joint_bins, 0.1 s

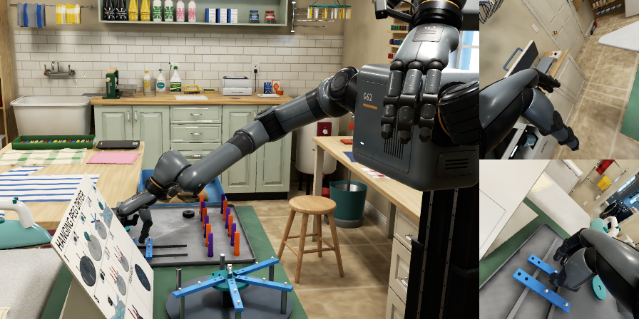R joints 29 61 -50 91 32 -48 57, 639 -341 48, 1 -1 -100, 99 -14 2, 24, tips 17 26 123, 25 67 125, 6 67 124, -13 40 67. L joints 69 147 -37 144 108 -79 71, 361 397 480, -1 0 -100, -73 -69 0, 96, tips 17 13 122, 29 -106 123, 6 -107 125, -18 -107 121. Torso joints 800. Base. Camera 808 1005 605, -32 -92 -24, -95 32 2

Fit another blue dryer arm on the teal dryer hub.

128 126 127 125 126 129 128 65 128 128 128 128 128 128 128 128 128 128 128 128 128 128 128 128 128 128 128 255 128 128 128 128 128 128 128 128 128 128 128 128 128 128 128 128
